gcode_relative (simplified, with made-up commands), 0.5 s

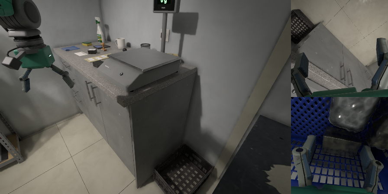R 85 -908 29, 12 -12 -99, 73 69 0, 84. L 579 208 277, 0 0 -100, 0 100 0, 116. Base. Head -12 33. Camera 128 -23 500, 82 -17 -55, -21 -98 0

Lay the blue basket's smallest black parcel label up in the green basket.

T1 G91 G1 X0.4 Y-1.1 Z-7.5 A-0.1 B-0.3 C-0.5 S84.0
